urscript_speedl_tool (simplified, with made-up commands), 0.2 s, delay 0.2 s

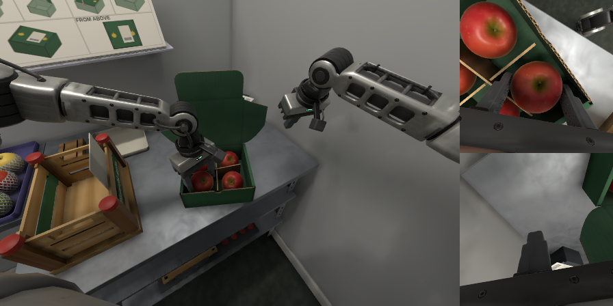R 182 323 439, -9 92 38, -97 2 -26, 0. L -84 426 298, 9 99 -9, -71 0 -71, 68. Base. Head 13 46. Camera 497, 0 72 70, 100 0 0

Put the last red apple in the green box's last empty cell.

right: speedl(in_tool([0.000, 0.000, 0.000, 0.00, 0.00, 0.00]), a=5)
right: rq_move(247)
left: speedl(in_tool([-0.011, -0.011, 0.036, 0.00, 0.00, 0.00]), a=5)
left: rq_move(106)
set_base([0.000, 0.000, 0.00])
set_head([0.00, 0.00])
